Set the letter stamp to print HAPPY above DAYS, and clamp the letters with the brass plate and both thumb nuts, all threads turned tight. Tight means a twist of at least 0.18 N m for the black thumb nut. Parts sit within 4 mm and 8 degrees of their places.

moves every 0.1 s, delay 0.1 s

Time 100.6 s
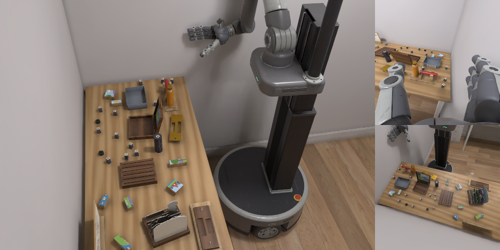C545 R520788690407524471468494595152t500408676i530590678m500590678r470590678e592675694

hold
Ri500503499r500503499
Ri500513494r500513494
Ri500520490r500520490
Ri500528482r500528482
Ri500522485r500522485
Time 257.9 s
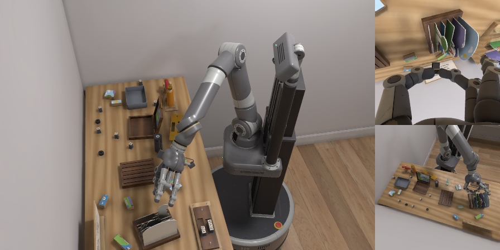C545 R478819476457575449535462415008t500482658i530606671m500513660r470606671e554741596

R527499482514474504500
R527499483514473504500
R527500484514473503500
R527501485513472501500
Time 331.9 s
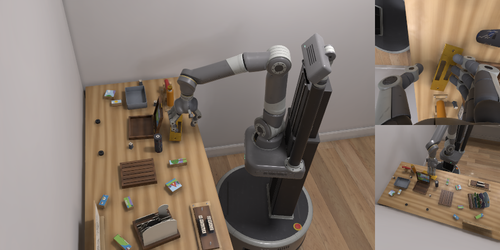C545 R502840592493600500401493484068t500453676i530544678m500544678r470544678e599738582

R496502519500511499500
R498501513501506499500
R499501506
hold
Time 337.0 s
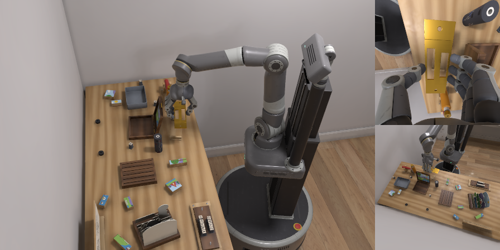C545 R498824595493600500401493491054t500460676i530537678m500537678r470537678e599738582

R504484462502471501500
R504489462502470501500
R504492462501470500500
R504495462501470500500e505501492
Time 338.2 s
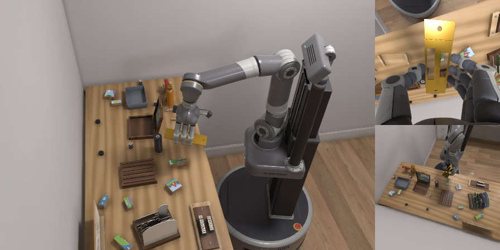C545 R503813543489599496492495400054t500460676i530537678m500537678r470537678e605738574

R507498456501470504500
R507498456501470504500
R508499454501470504500
R508499453500470504500
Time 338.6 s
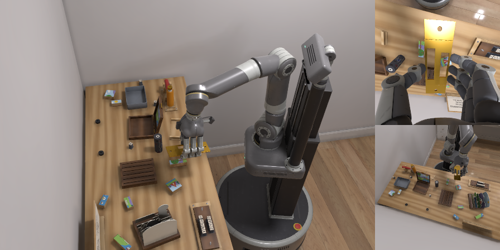C545 R506812523487599492538498408054t500460676i530537678m500537678r470537678e601738577

R510499452500471504500e471503512
R511500452501471504500e463506512
R511501451501470503500e456509507
R513502448502470502500
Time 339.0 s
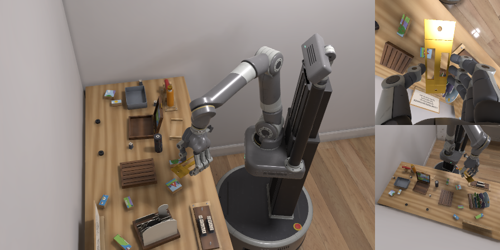C545 R510813502485598488575503434054t500460676i530537678m500537678r470537678e587739582

R514503450503472501500
R514505454503474499500
R514506457504476498500
R514509459505477497500
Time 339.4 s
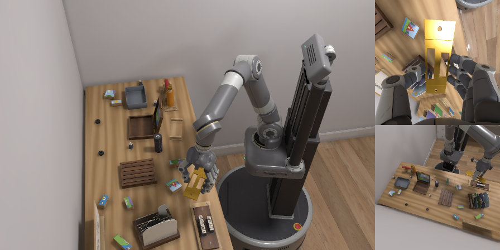C545 R516814480490599487596506474054t500460676i530537678m500537678r470537678e566746578

R515512458506478496500
R514519461507480495500
R514529464507483494500
R512535473505489495500
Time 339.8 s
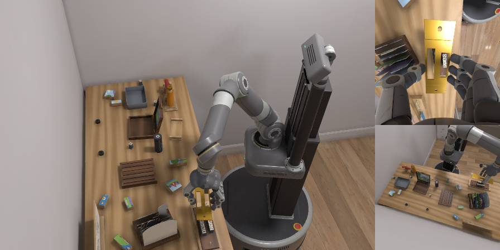C545 R522820462500600496600500508054t500460676i530537678m500537678r470537678e553758559

R507537485502495498500
R503531494500498499500
R501521499
R500512500e494504502
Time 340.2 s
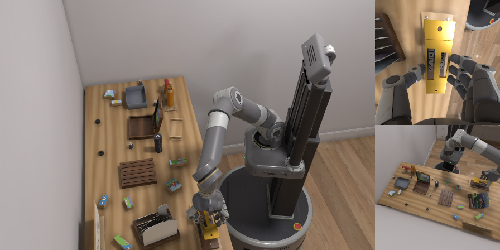C545 R526836454505600501598494519054t500460676i530537678m500537678r470537678e547766548

R500505501e496503502
R500502501e498501501
R500501501
R500502500
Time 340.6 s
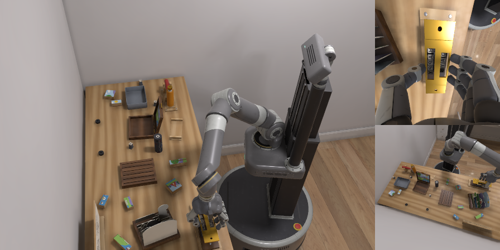C545 R526840453506600501598494519054t500460676i530537678m500537678r470537678e545768549

R500503500
R500502500
R500502501
hold
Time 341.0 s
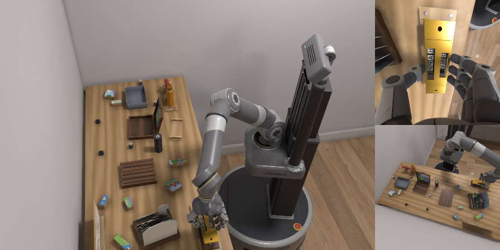C545 R526842453506600501598494519054t500460676i530537678m500537678r470537678e545768549

hold
hold
R500499500
R500500500501500501500
R500500500502500501500
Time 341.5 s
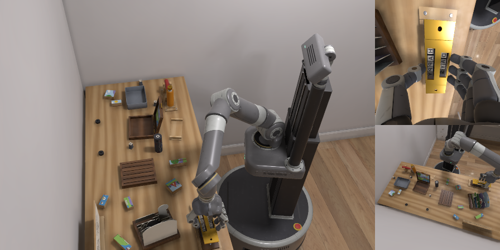C545 R526842453506600501598494519054t500460676i530537678m500537678r470537678e545768549

R500500499503500501500
R500502500
R501503500
R500503501
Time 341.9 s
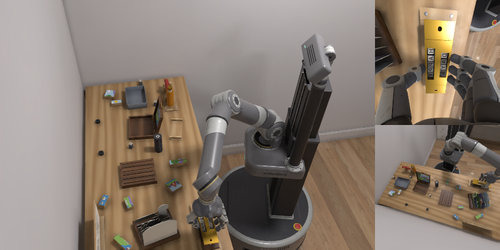C545 R526843453504600504598495519054t500460676i530537678m500537678r470537678e545769547

R500503500
R500504500
R500504500
R500504500
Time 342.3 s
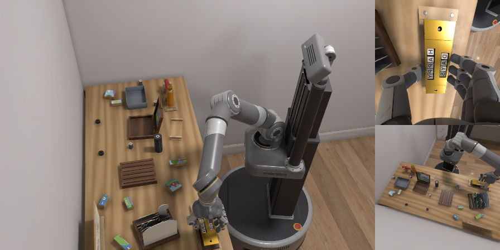C545 R526845453504600504598495519054t500460676i530537678m500537678r470537678e545769547

R500504501
R500503501
R500503500
R501503500
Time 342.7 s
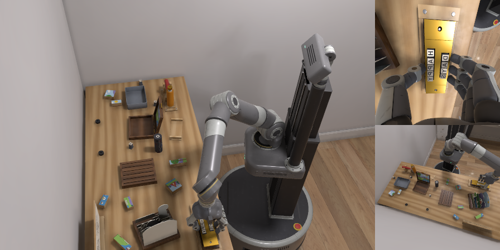C545 R526848453504600504598495519054t500460676i530537678m500537678r470537678e544770547

R501503500
R500502500
R500501500
R500501501
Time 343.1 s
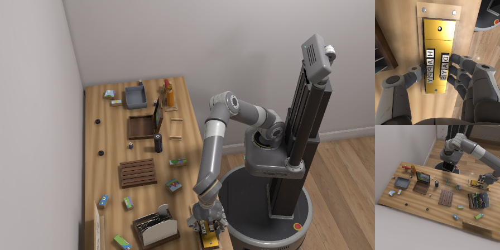C545 R526849453504600504598495519054t500460676i530537678m500537678r470537678e544770547

hold
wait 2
R501501500t500506498i500496499m500496499r500497499
Rt500501500i500499500m500499500r500499500
Rt500499500i500502500m500502500r500502500
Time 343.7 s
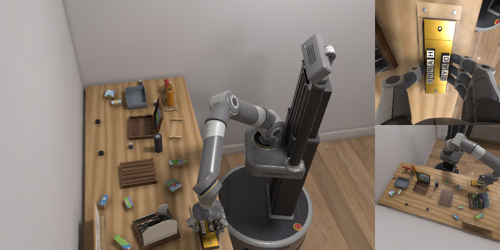C545 R526850453504600504598496519054t500460676i530537678m500537678r470537678e544770547

Rt500498500i500503500m500503500r500503500
Rt500496500i500505500m500505500r500505500
Rt500491500i500509500m500509500r500508500
Rt500488500i500510500m500510500r500510500
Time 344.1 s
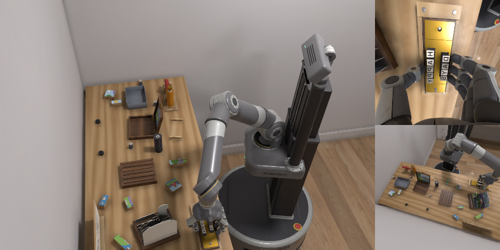C545 R526850453504600504598496519059t500457676i530540678m500540678r470540678e544770547

Rt500489500
Rt500495500
Rt500499500
R499496500t500502500
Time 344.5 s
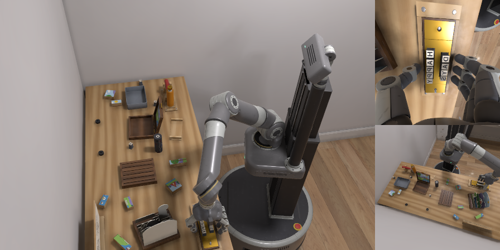C545 R526850453504600504598495519079t500447676i530549678m500549678r470549678e544770547

R500491500
R500487501
R500485501499500501500
R500483500498501502500
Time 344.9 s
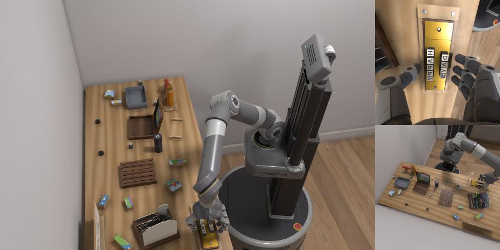C545 R526846453504600504598495519078t500448676i530549678m500549678r470549678e545769547

R501481500498500503500
R500483501498500503500
R500489501
R500494500
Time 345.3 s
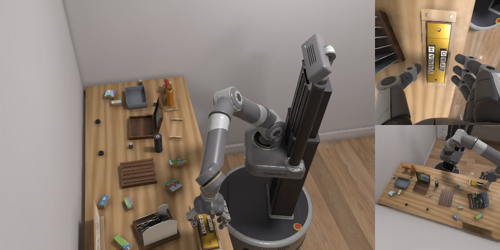C545 R526839453500600501598500518078t500448676i530549678m500549678r470549678e548766549

hold
hold
hold
Rt500498500i500504500m500502500r500504501
Rt500488503i500517500m500512502r500518501
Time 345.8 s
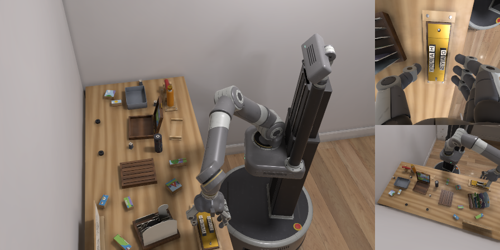C545 R526837453500600501598500518078t500448676i530549678m500549678r470549678e548765549

Rt500477504i500549495m500527503r500548495
Rt500468501i500562485m500534500r500562485
Rt500472498i500551483m500530497r500550483
Rt500481497i500525487
